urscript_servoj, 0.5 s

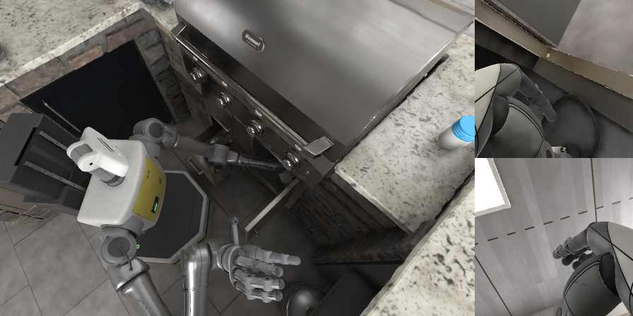R joints 67 61 -20 131 147 73 -92, 592 -245 923, 91 -3 42, -41 -30 86, 104, tips 9 -10 133, 25 112 135, 7 113 135, -11 113 131. L joints 38 11 -4 50 36 -63 -71, 731 255 -1, 14 23 -96, -39 91 15, 28, tips 13 -19 134, 16 -81 135, 7 -47 80, -11 -44 71. Torso joints 264. Camera 523 -249 1395, -6 42 -90, 100 6 -4
servoj([1.1628, 1.0683, -0.3554, 2.2881, 2.5680, 1.2692, -1.6109]) # right
rq_move(0) # right
set_thumb([0.009, -0.010, 0.133]) # right
set_index([0.025, 0.112, 0.135]) # right
set_middle([0.007, 0.113, 0.135]) # right
set_ring([-0.011, 0.113, 0.131]) # right
servoj([0.6599, 0.1929, -0.0706, 0.8689, 0.6310, -1.1029, -1.2468]) # left
rq_move(186) # left
set_thumb([0.013, -0.019, 0.134]) # left
set_index([0.016, -0.081, 0.135]) # left
set_middle([0.007, -0.047, 0.080]) # left
set_ring([-0.011, -0.044, 0.071]) # left
set_torso([0.264])

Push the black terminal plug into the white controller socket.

servoj([1.1646, 1.0706, -0.3530, 2.2899, 2.5717, 1.2703, -1.6126]) # right
servoj([0.6300, 0.1983, -0.0573, 0.9673, 0.6309, -1.1586, -1.2215]) # left
rq_move(201) # left
set_thumb([0.014, -0.024, 0.134]) # left
set_index([0.016, -0.080, 0.135]) # left
